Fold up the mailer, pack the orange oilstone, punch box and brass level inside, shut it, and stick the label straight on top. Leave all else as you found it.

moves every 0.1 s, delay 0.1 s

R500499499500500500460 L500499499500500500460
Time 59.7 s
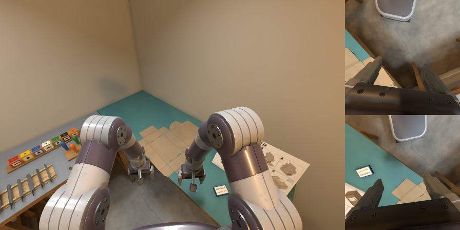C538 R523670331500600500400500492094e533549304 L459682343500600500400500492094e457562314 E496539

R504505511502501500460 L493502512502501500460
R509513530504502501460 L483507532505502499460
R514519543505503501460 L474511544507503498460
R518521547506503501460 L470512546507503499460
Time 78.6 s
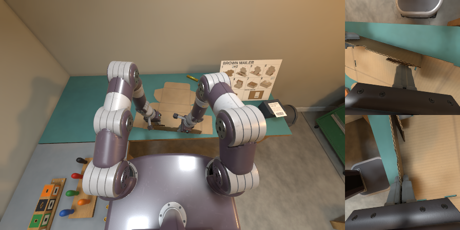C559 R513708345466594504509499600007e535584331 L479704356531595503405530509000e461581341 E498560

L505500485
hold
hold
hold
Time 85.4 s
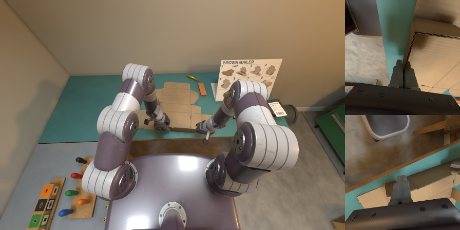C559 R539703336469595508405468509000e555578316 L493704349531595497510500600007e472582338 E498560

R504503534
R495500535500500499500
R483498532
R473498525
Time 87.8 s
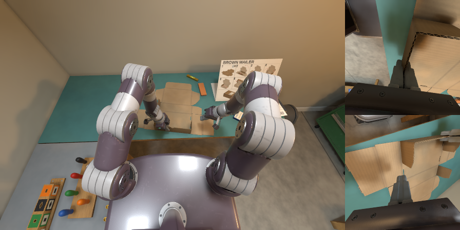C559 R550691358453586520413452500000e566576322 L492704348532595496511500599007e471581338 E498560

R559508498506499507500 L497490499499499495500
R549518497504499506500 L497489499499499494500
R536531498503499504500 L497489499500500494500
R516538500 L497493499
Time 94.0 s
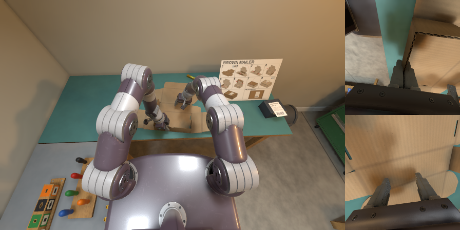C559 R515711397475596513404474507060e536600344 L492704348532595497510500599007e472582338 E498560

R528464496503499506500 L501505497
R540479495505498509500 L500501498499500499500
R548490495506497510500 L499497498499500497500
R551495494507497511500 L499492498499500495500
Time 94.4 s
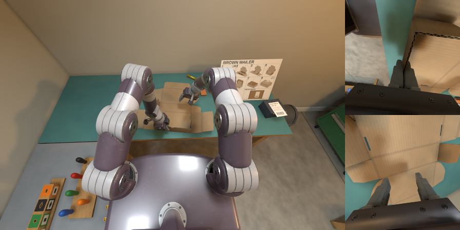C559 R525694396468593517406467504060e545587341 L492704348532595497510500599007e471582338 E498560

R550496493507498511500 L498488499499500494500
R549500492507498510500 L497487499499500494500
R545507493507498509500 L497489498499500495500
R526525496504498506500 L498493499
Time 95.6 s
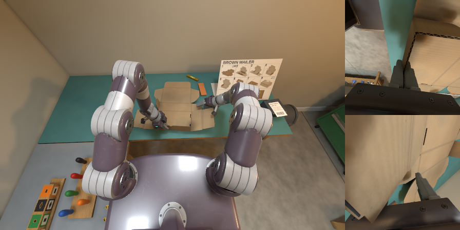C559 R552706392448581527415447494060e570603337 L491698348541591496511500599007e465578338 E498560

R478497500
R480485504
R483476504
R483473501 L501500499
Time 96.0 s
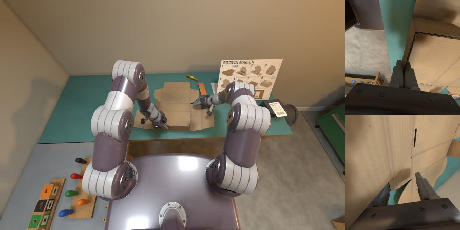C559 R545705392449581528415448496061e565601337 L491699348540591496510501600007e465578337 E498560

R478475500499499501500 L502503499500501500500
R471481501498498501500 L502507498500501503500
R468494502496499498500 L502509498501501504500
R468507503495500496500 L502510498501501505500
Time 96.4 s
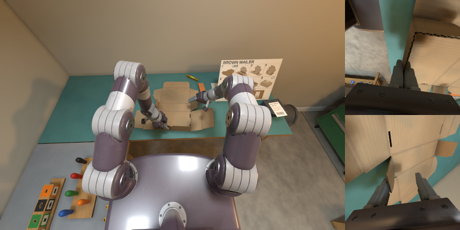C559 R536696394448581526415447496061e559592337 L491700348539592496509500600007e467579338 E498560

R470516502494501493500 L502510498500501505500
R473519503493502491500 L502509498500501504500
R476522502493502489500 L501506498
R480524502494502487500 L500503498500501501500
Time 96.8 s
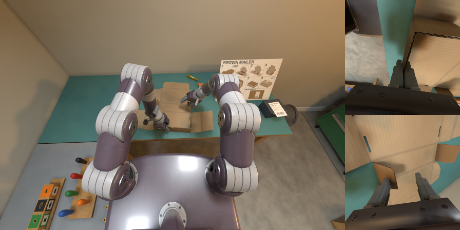C559 R523701395457588519410456501060e548595341 L492704348532595497509500600007e471582338 E498560

R485523502495502487500
R490520501497502489500
R496512500
R499504499500501498500
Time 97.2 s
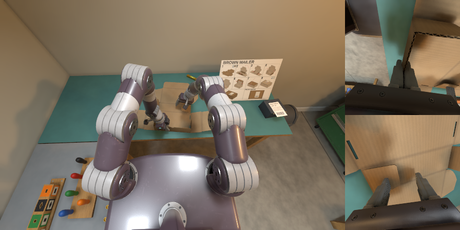C559 R517711396474596513404473506060e538601344 L493704348532595497510500600007e472582338 E498560

hold
hold
R509492499499500498488
R519485500497499495485
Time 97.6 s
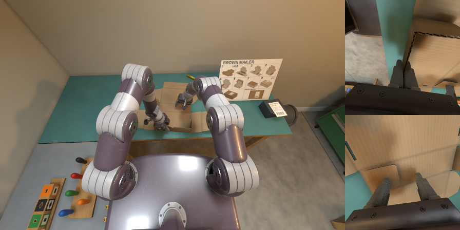C559 R516712397476596513403475507060e537602345 L493704348532595497510500600007e472582338 E498560

R526485503497499492500
R529492504497500489500
R528497510497501489500
R526499516497501491500
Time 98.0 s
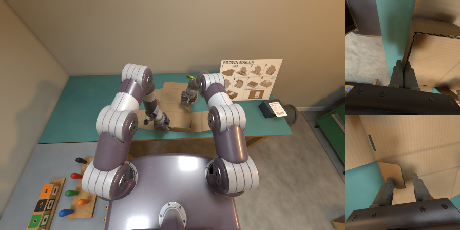C559 R525707398486599509401486506045e539598345 L492704348532595497510500600007e472582338 E498560

R521499525499501494500
R515499529500501497460
R513499519500500499460
R513499505500500500460
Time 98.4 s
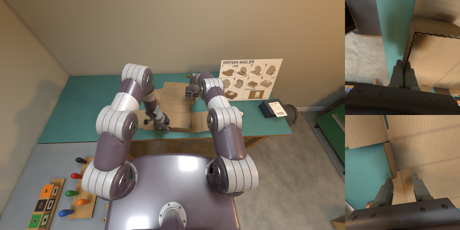C559 R534707407495600506400495508045e541608347 L492704348532595497510500600007e472582338 E498560

R508499495501500500484
R502499492
R499499493
hold
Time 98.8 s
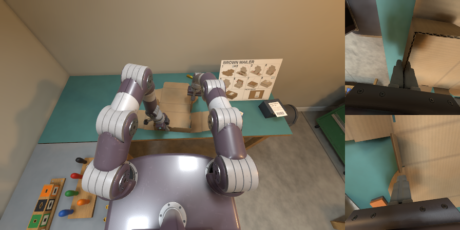C559 R538707408495600507400495508000e543608348 L492704348532595497510500600007e472582338 E498560

hold
hold
R500499495
R500496490
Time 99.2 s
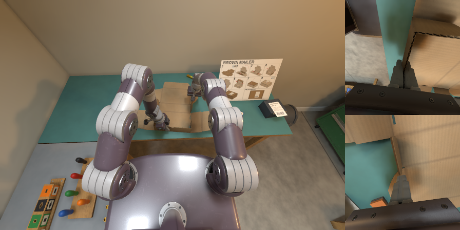C559 R537707407495600507400495508000e543607347 L492704348532595497510500600007e472582338 E498560

R500488484
R499480480
R499479476
R498483472
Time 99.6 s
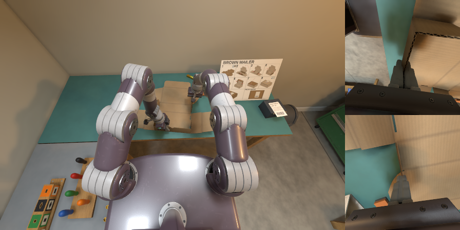C559 R537702401495600508400495508000e543597346 L492704348532595496511500599007e472582338 E498560

R498489468499499500500
R498494467500499500500
R499500466500500500500
R499505467500500500500
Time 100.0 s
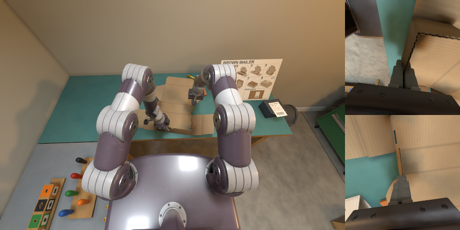C559 R537695391495599510400495507000e543583341 L492704347531595496512500599007e472582338 E498560

R499510469500500500500e498492497 Le500503500
R499515473500500500500
R500516482
hold
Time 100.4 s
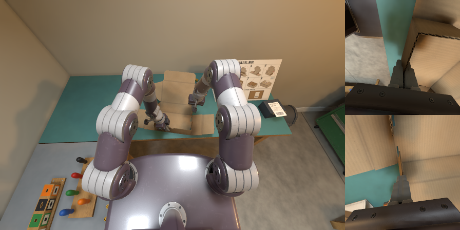C559 R536694382495599514400494507000e542577339 L493705348531595496512500599007e472583339 E498560

hold
R502514499499500499500
hold
hold
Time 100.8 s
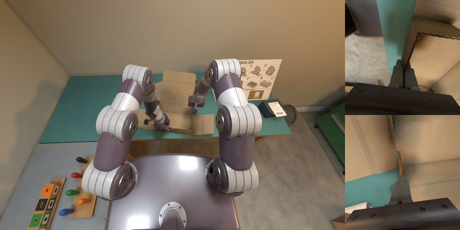C559 R536694380495599513400494507000e542576339 L493705348531595496512500599007e472583339 E498560

R501510495
R499506490
R498505487
R498504484
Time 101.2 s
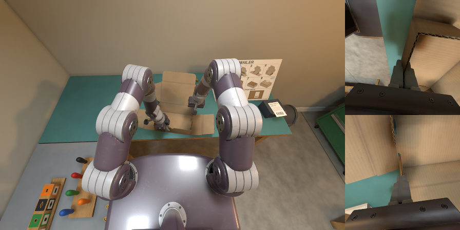C559 R536695377495599512400494507000e541575337 L492705348531595496512500599007e472582338 E498560

R497504482
R497505482
R497507484
R498508486
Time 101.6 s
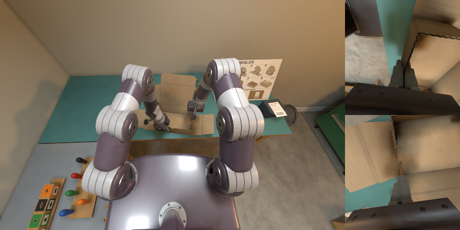C559 R535696370496599513400495507000e540574335 L492705348531595496512500599007e472582338 E498560

R499506491
hold
R500502499
hold
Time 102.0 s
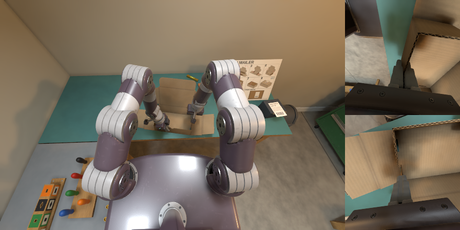C559 R534698366496599513400495507000e539575335 L492705348531595496512500599007e472582338 E498560

L500503501500498501528
R499502500
R499503500 L501501500502498500500
L502497495508500499500
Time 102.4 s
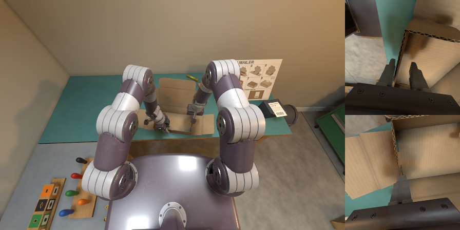C559 R534698366496599513400495507000e539574334 L492706348531595496512501599035e472583338 E498560

L502496490515502498500
L502495488518502498500
L501493488517502498540
L499480489508501500540
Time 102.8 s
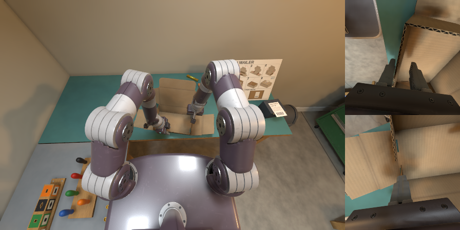C559 R534698366496599513400495507000e539575334 L494705345533594510512486598035e472582330 E498560

L496466493499501501539
L489466503495500502500
L479475513494500504500
R500503500 L471485522495499505500
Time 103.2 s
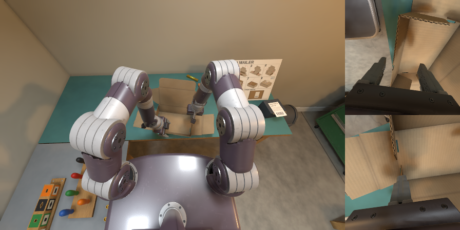C559 R534698366496599513400495507000e539575335 L492693343533593517514477596076e470571324 E498560

L466493527496499505500
L465496529496499505500
L467498529497499505500
L476508524498499504500
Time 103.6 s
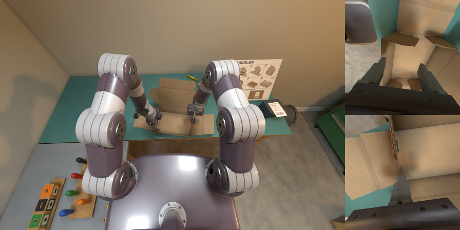C559 R534698366496599513400495507000e539575334 L479688354527596511514485598076e462566331 E498560

L486517519499499503500
L495515517
L501508519
L503508519
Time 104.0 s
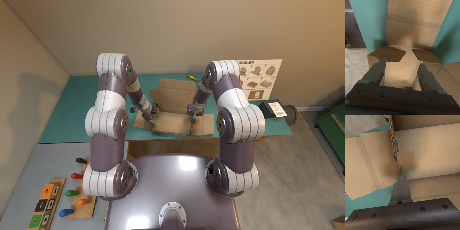C559 R534698366496599513400495507000e539575334 L472692363523597509514487598075e458571337 E498560

L504509519500500500500
L504512513495500501500
R502500501499500501500 L503514505490500502500
R509488502495503507500 L501511500492500501500
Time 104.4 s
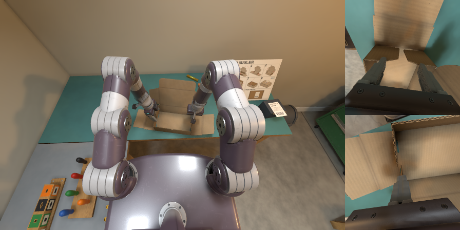C559 R534698366496599513400495507000e539575335 L473695370522597506514491599075e459576340 E498560

R517475502491506513500 L500510500
R527479496494504514500
R536490489499501512500
R540497484502500510500
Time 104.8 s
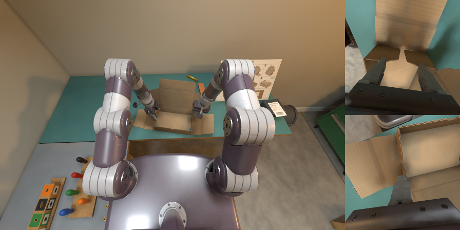C559 R541691366482598505403482513000e550572332 L473696372522598500514496599074e459578342 E498560

R540499483502500509500 L501510500498500501500
R540501483502499509500
R541504485502499509500
R540509489507499511500
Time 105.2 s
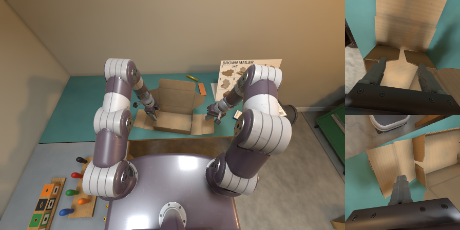C559 R558690358468594508406467512000e567573326 L473696372521598501514496599074e459578342 E498560

R538515492513498514500
R537519495516497515500
R534520497516498513500
R521513499510499508500
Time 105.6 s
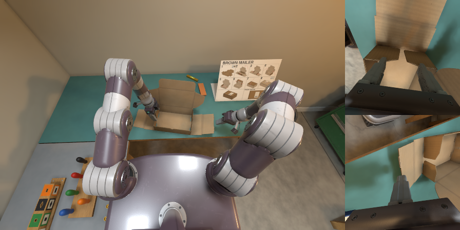C559 R574696354449583521415447503000e586584319 L473696372521598501514496599075e459578342 E498560

R507505500
hold
R498499502500500499500
hold
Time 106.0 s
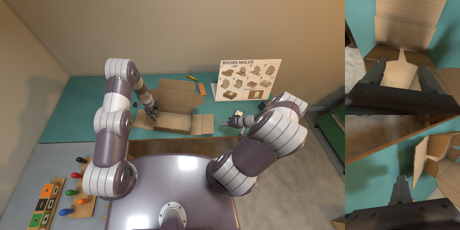C559 R579699353443577528419441497000e592592316 L472696372521598501514496599075e458578342 E498560

hold
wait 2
R499501502
R499501504
hold
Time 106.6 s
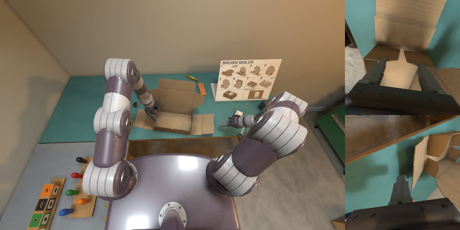C559 R579699353443577528419441497000e592591316 L472696372521598501514496599075e459578342 E498560

hold
hold
R493520501 L500510498498500500497
R486536502 L500510497498500500492
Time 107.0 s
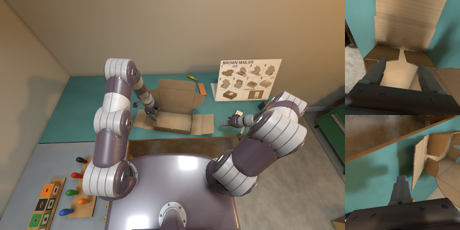C559 R579700354443577528419441497000e592592316 L472696372521598501514496599075e459578342 E498560

R477530505 L500509496
R472511507 L499507496
R472485506
R475466503 L499507496
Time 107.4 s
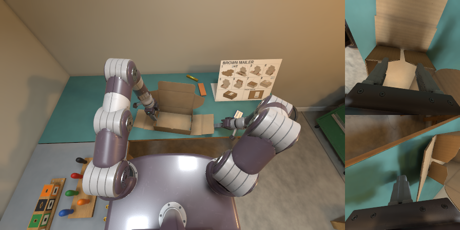C559 R571710355443577528419441497000e588600319 L472696370520598501514496599066e458578341 E498560

R473459503
R469462503500500501531
R464470503498500501500
R461479502495499502540 L500507496
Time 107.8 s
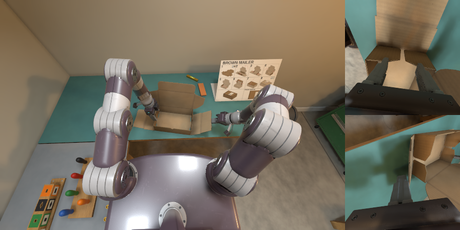C559 R560696356444578528419442498002e579585319 L472696370521598500514497599065e458578341 E498560

R461489502489499503522
R463498502483499503521
R464507502482500503500
R465512502484500503500
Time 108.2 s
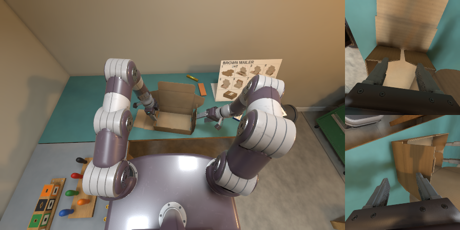C559 R546690357442579519420440504063e569580324 L472696370521598500514497599065e459578341 E498560

R469516503490500501500
R475518504496500498494
R485515504498500491500
R493511501498499484496
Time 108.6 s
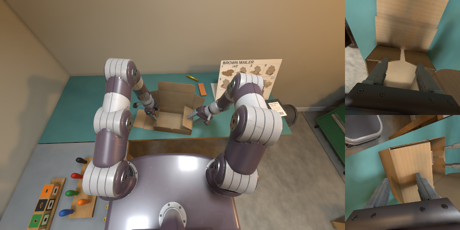C559 R532697359441581503421441516057e560585331 L472696370521598500514497599065e459578341 E498560

R497509500498498481500
R499511499497499481490
R500517499497499483500
R501523498498499485494
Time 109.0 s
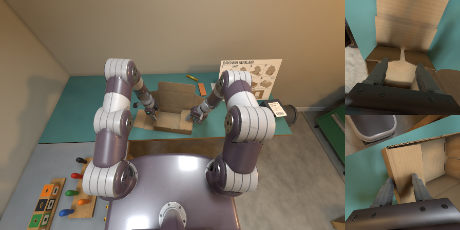C559 R530701359463593499408463516043e551583333 L473696370521598500514497599065e459578341 E498560

R501526498499499491500
R500527499499500495500
R501519498498500491497
R502509498497499485496
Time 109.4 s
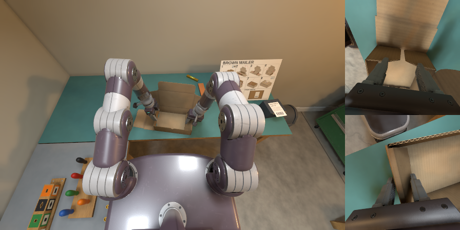C559 R531711359476597496404477516038e545589338 L473696370521598500514497599066e459578341 E498560

R501504498497499482500
R501502499498499483490
R503501500500500490500
R504500499500501496490
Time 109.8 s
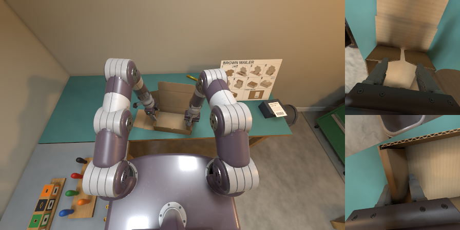C559 R531714359498600493401499514032e536589342 L473696370521598500514497599066e459578340 E498560

R506499499500501499490
R507499499500501500490
R505499499500501501490
R503500499500501502490
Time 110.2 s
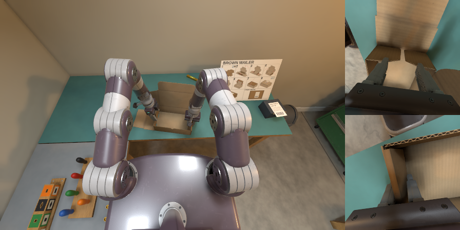C559 R532713359497600493401498514024e537589342 L473696370521598500514497599065e459578341 E498560

R503500499500501503490
R502500499500501503491
R502500499500501501492
R502500499500501500492
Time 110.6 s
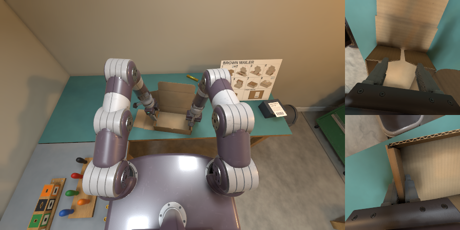C559 R533713359492600494401493514015e540589341 L473696370521598500514497599065e459578341 E498560

R501500499500501501492
hold
hold
R502500499499501497500
R502500499499500493500e490499507 Le501507502
